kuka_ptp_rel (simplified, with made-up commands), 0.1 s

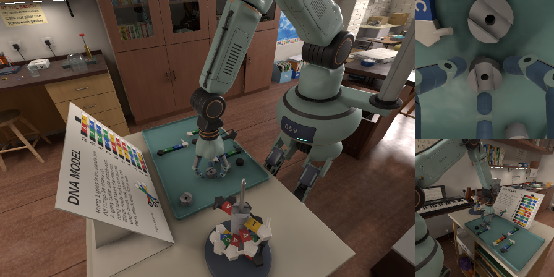R joints 9 37 106 4 27 -62, 447 -78 26, 0 0 -100, 65 76 0, 45, tips 0 -30 146, 26 16 147, -27 15 146. Torso joints 215. Base. Camera 754 290 520, -51 -62 -60, -75 66 -5

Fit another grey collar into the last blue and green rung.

GRIP(39.2)
SET_thumb({thumb_x 0.0, thumb_y 4.1, thumb_z 0.0})
SET_index({index_x -4.1, index_y -3.0, index_z 0.1})
SET_middle({middle_x 4.5, middle_y -2.4, middle_z 0.1})
